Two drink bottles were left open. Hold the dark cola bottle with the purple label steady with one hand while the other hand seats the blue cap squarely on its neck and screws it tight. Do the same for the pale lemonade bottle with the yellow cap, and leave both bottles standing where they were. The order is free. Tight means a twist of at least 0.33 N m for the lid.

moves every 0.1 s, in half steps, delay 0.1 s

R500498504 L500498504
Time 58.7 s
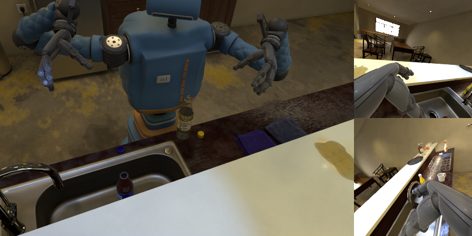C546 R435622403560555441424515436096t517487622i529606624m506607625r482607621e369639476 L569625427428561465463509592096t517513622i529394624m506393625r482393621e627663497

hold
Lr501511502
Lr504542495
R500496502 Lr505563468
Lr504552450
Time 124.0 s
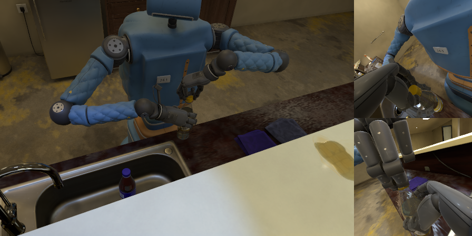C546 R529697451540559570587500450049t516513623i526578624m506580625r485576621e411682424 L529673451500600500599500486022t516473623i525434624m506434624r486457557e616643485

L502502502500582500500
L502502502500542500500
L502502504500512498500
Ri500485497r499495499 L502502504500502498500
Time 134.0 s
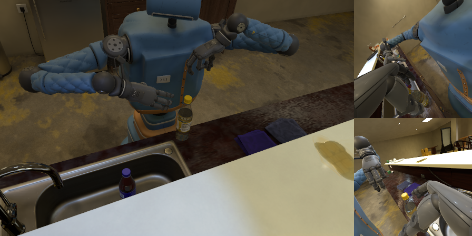C546 R497664441540559570587500451095t517491623i529601625m506603624r482603622e385658439 L537653472500600501593500536061t517492624i527415625m506415624r487460566e628633501

hold
hold
hold
hold
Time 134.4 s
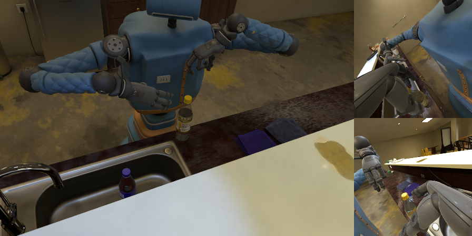C546 R497664441540559570587500451095t517491623i529601625m506603624r482603622e385658439 L537653472500600501593500536061t517492624i527415625m506415624r487460566e628633501

done
